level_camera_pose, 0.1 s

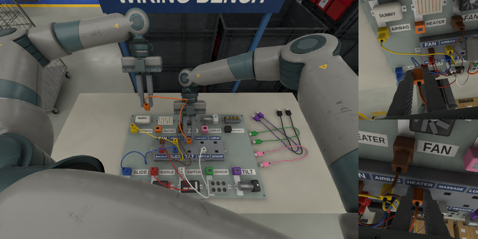R 44 588 277, 1 78 -62, 100 -1 1, 19. L -124 437 353, 1 85 -53, 100 0 1, 19. Base. Head 19 57. Camera 644, 0 84 54, 100 0 0
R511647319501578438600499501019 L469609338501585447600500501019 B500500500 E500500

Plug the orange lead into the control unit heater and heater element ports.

R511647319501579439600499501000 L469609338501585447600500501000
